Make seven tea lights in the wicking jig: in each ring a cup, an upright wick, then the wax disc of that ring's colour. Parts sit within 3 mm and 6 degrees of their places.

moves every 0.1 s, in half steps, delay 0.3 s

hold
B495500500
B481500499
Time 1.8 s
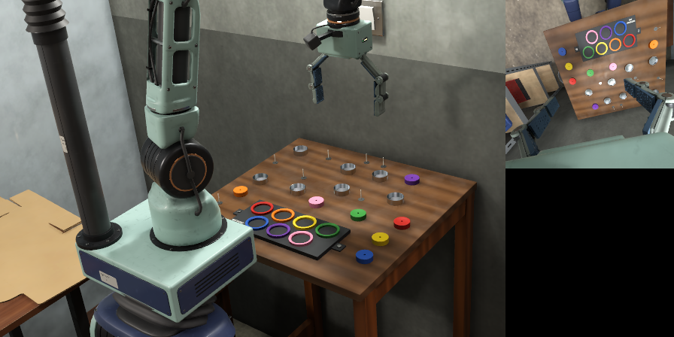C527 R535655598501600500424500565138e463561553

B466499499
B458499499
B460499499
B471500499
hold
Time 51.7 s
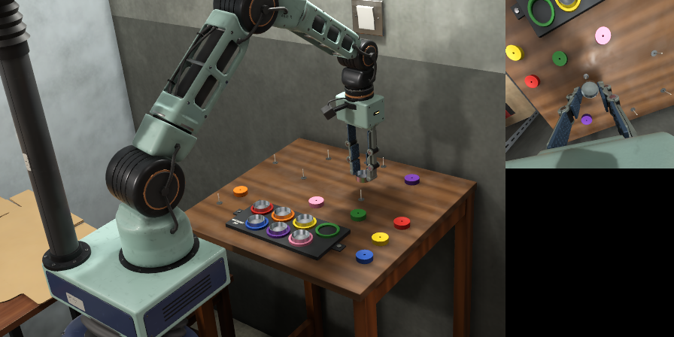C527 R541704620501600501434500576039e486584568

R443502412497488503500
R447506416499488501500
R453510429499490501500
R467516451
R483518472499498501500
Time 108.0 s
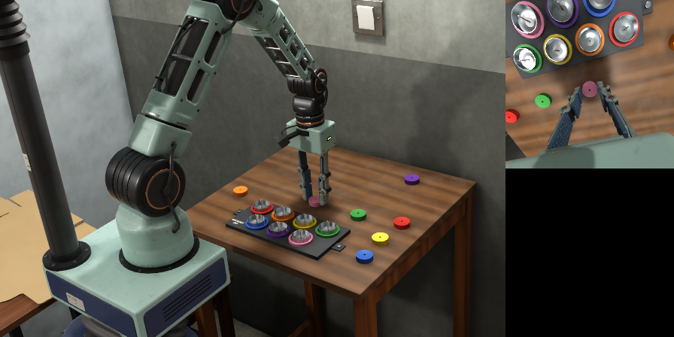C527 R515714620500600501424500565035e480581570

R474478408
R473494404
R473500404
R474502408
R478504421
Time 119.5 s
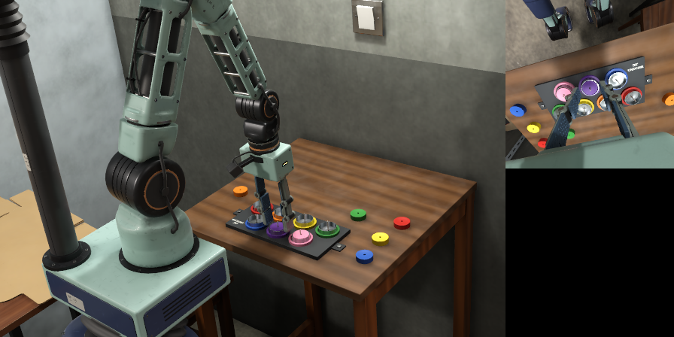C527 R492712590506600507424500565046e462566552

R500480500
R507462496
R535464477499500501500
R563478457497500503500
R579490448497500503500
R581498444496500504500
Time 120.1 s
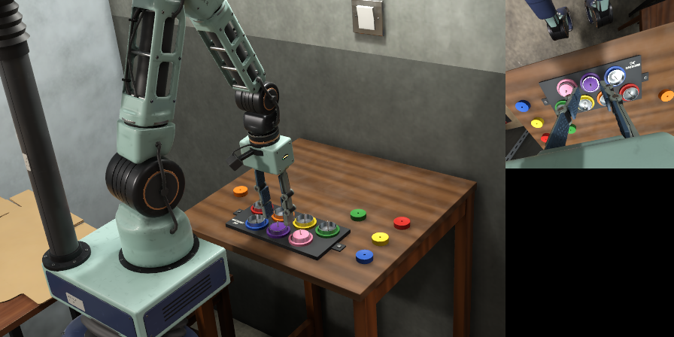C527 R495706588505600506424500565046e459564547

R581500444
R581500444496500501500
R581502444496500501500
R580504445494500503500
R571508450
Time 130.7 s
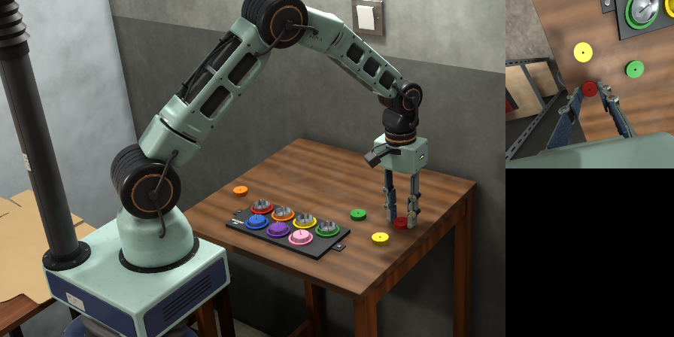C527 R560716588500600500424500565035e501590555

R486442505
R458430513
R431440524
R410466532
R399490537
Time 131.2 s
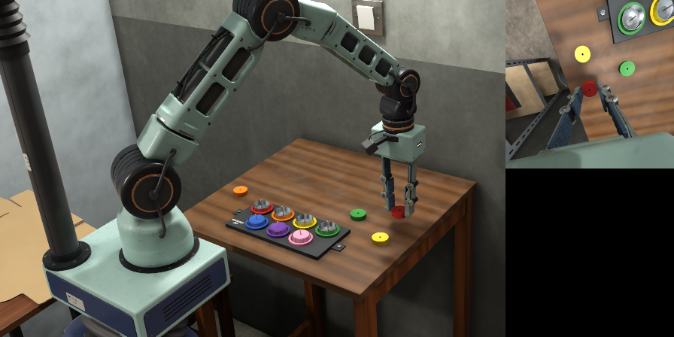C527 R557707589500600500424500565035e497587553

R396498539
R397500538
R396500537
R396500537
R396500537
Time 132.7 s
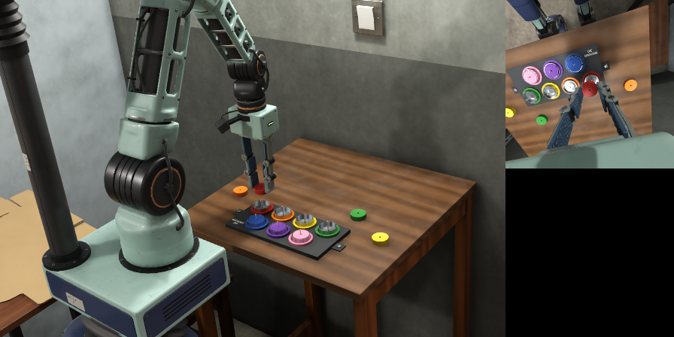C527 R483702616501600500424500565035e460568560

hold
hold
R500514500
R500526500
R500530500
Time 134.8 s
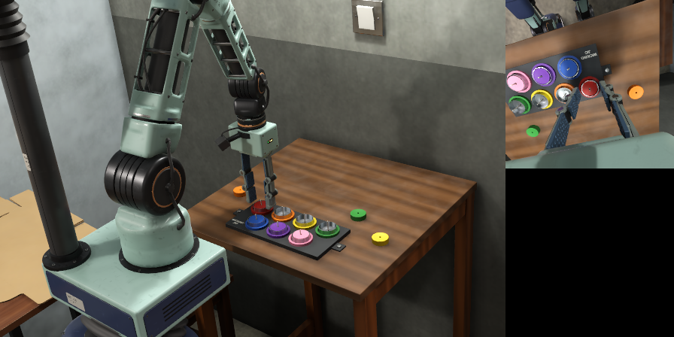C527 R483712616500600500424500565046e464572567

R495464507
R482464534
R467474565e495508518
R457490581
R458500583
R463508573
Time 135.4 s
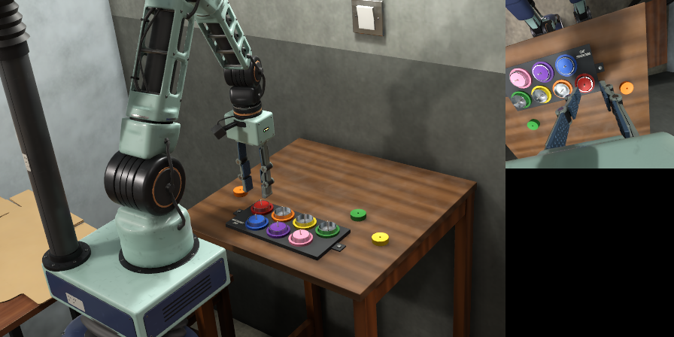C527 R479705623500600500424500565046e461571566

R468514561
R481518539
R492520518
R498514507
R499506501
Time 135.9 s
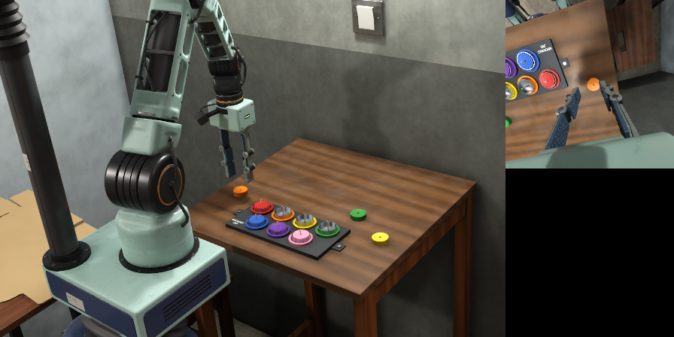C527 R470706640500600500424500565046e460576576

hold
hold
R500516500
R500532500
R500534500
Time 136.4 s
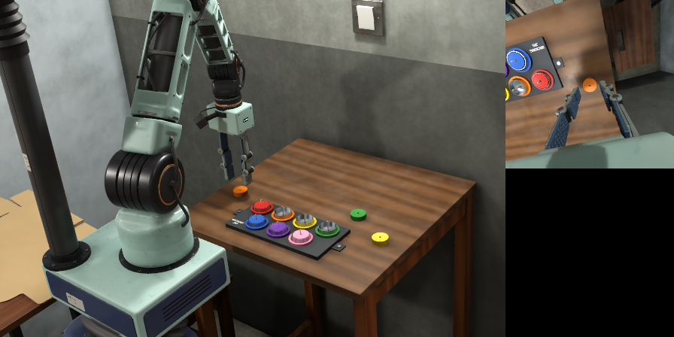C527 R470709642500600500424500565046e461578579

R500526500
R500514500
hold
hold
R500498500500500500487
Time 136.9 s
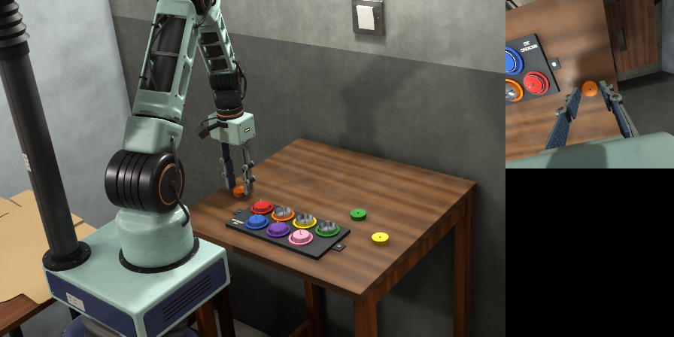C527 R470716642500600500424500565046e462581583

hold
R500500500
hold
R500496500
R500478500
R503454497
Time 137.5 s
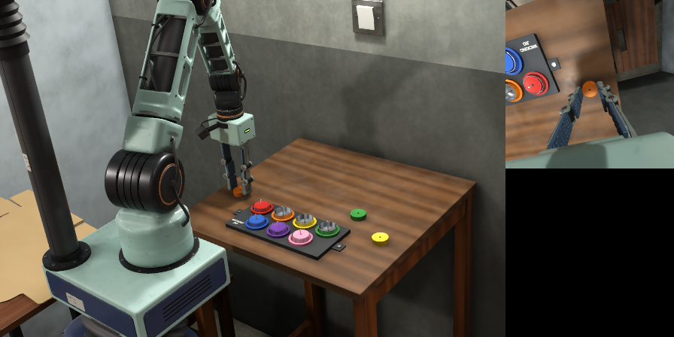C527 R470716642500600500424500565035e462581583

R515434478
R531430454
R549452432
R558480418
R560496414
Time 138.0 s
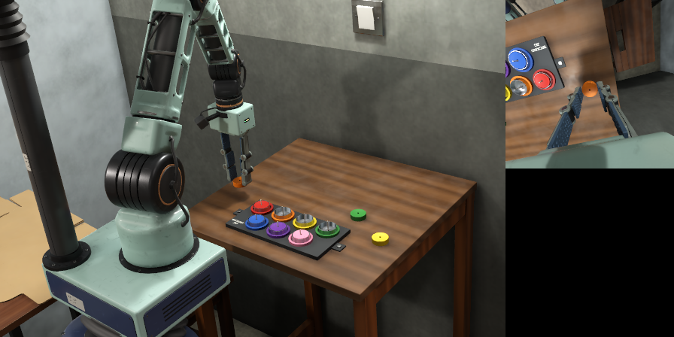C527 R471707640500600500424500565035e460576577

R562500413
R557502420
R551504428
R537506448
R523508469
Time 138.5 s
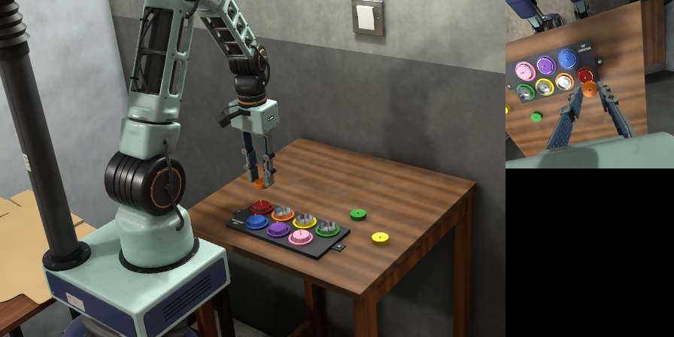C527 R488700616500600501424499565035e462568558

R511506485
hold
hold
hold
hold
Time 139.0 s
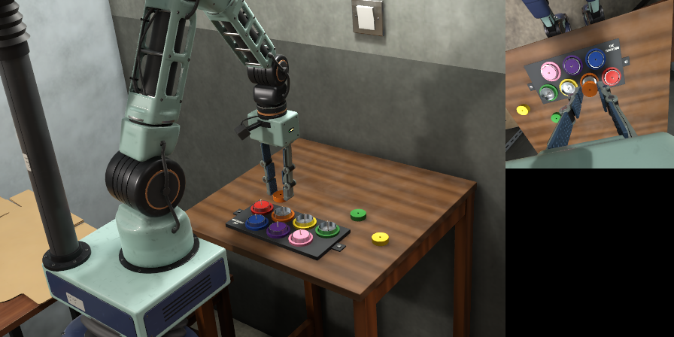C527 R495702606500600500424500565035e463567555

R500514500
R500528500
R501532501
R500526500
R500522500
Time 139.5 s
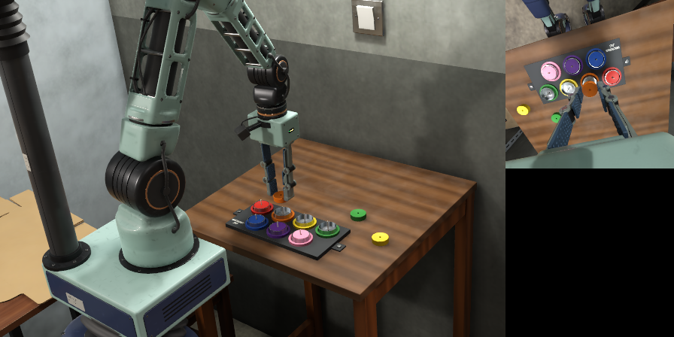C527 R495704606500600500424500565035e465568557

R500520500
R500518500
R500512500
R500506500
hold
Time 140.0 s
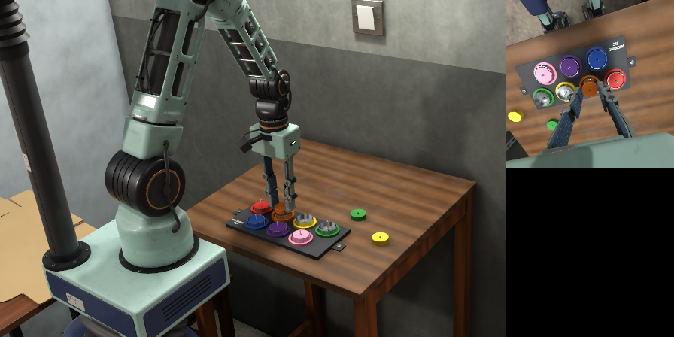C527 R495710606500600500424500565035e468571560

hold
hold
R500500500500500500511
hold
hold
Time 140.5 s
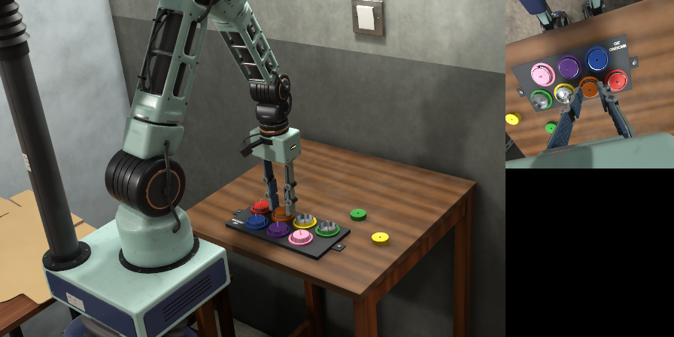C527 R495712606500600500424500565035e468571561

hold
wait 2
R501478499
R510458494
R541462474
R575478455
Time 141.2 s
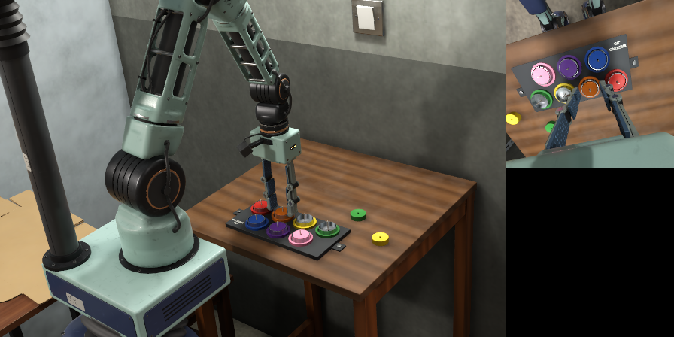C527 R495712606500600500424500565046e468571561

R594490446
R592498444
R592502444
R592502444
R591502443
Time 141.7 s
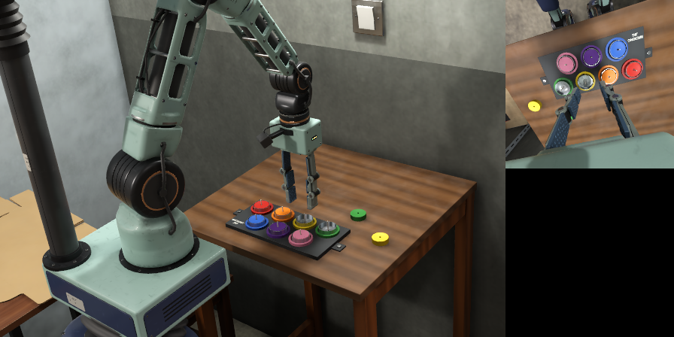C527 R512704596500600500424500565046e472570553

R588502446
R584506450
R573514456
R547520472
R526522485
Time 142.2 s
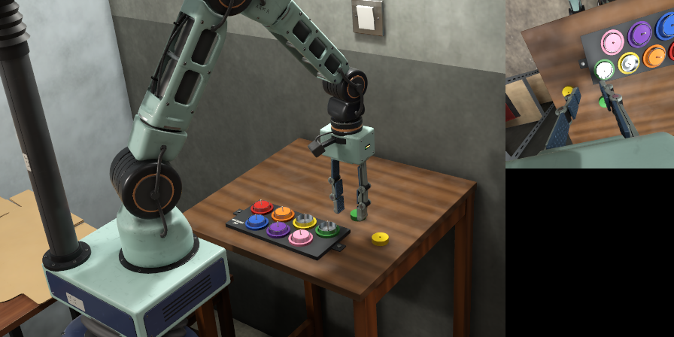C527 R536705580499600500424500565046e484575548

R510514494
R501504499
hold
hold
R500516500
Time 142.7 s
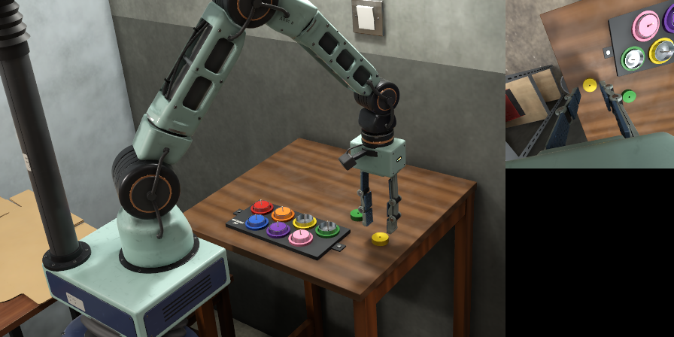C527 R546709575500600500424500565046e489578547

R500532500
R499536501
R499526501
R500514500
hold
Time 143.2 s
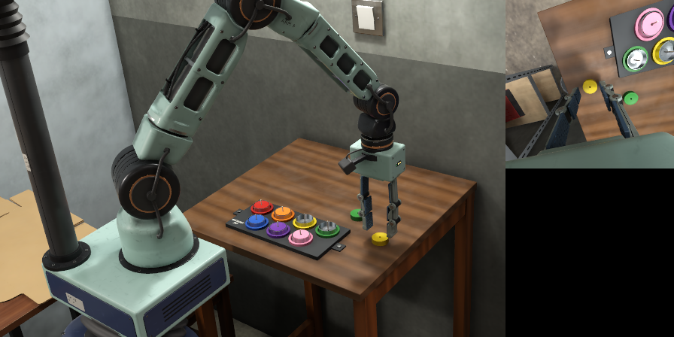C527 R546713575500600500424500565046e492580548

hold
hold
R500500500500500500487
hold
hold
hold
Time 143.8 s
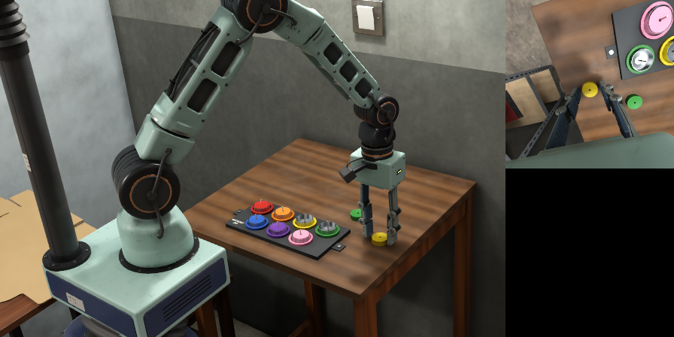C527 R546716575500600500424500565046e493581549

R500488500
R499464501
R485442508
R463430519
R439438533
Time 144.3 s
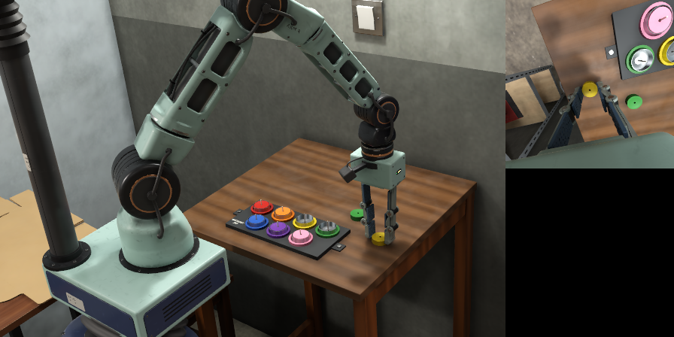C527 R546714575500600500424500565035e491579548

R418468543
R406488551
R405498550
R408500547
R418502543
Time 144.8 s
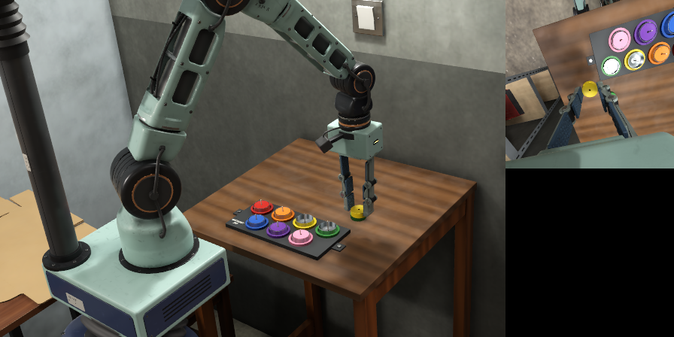C527 R533701582501600500424500565035e478571548

R436506533
R456508523
R475508514
hold
hold
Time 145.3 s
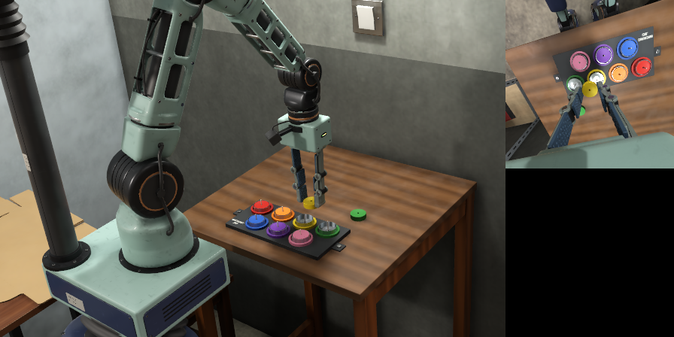C527 R509701595501600500424501565035e467567552

hold
hold
R500512500e514506501
R499526501
R500532500
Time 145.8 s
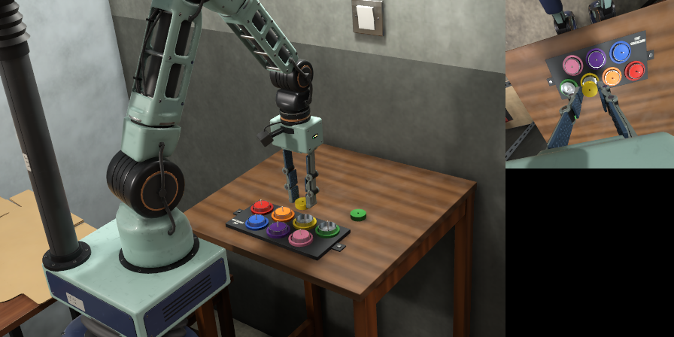C527 R507702596500600500424500565035e467567552

R500528500
R500524500
R500520500
R500516500
R500512500
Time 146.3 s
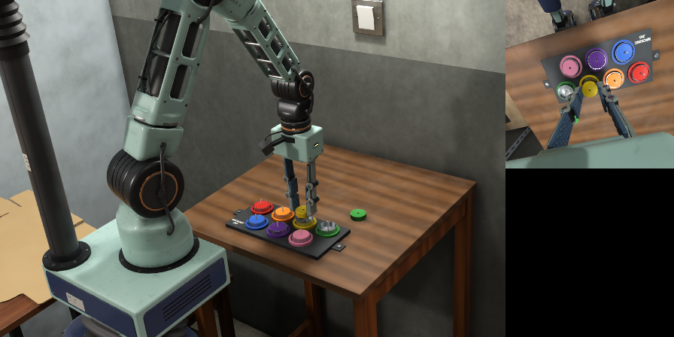C527 R507708596500600500424500565035e471570554

hold
hold
hold
R500500500500500500511
hold
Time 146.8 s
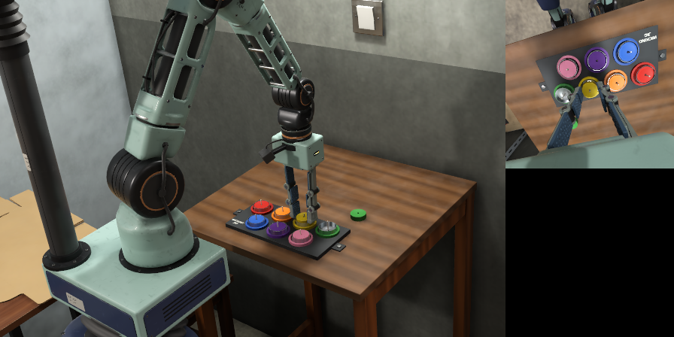C527 R507712596500600500424500565035e473571556

hold
hold
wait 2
R503480500
R510462502
R541462507
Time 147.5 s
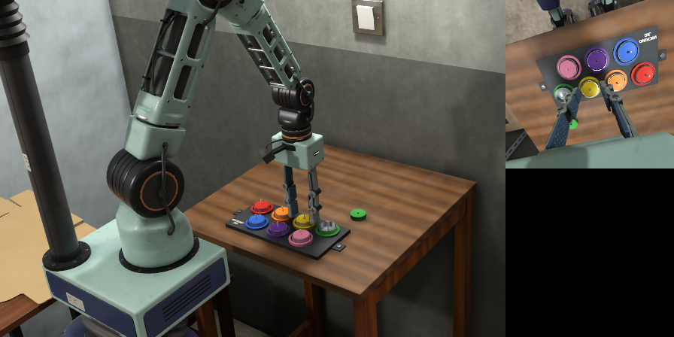C527 R507712596500600500424500565046e473571556

R576476513
R595492517
R598500517
R586508515
R572514511
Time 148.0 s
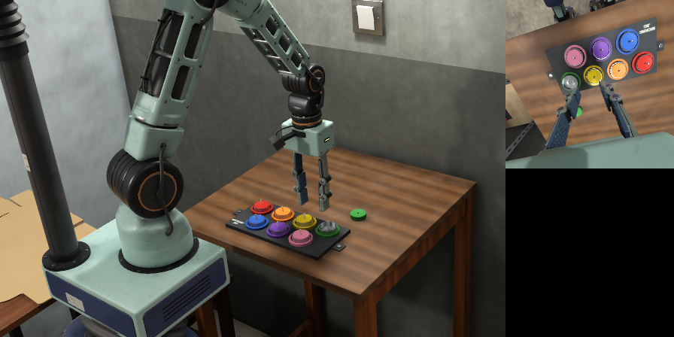C527 R518704598500600500424500565046e477573555

R546520510
R522520504
R508512500
R503504500
hold
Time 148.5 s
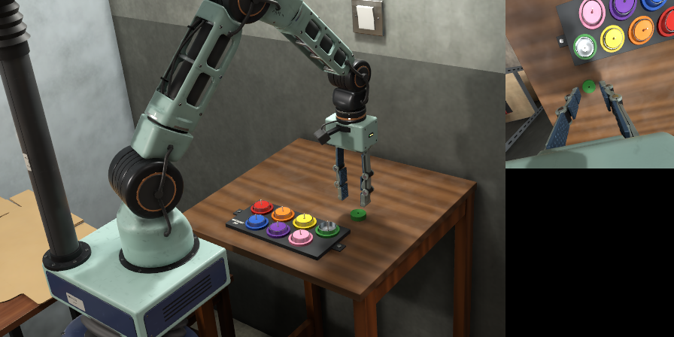C527 R537708601499600500424500565046e488580558

hold
R500516500
R500532500
R500536500
R500526500
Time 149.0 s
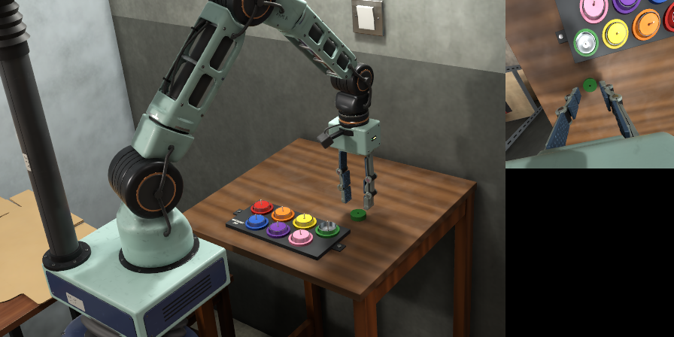C527 R537709601500600500424500565046e488581559

R500514500
hold
hold
hold
R500498500500500500487
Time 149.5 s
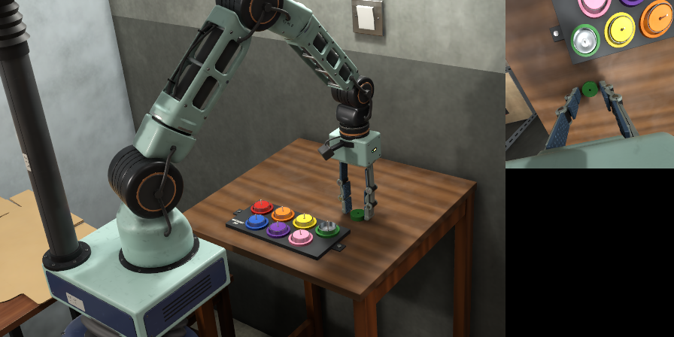C527 R537716601500600500424500565046e491584561

hold
R500500500
hold
R500490500
R500472500
R493450495
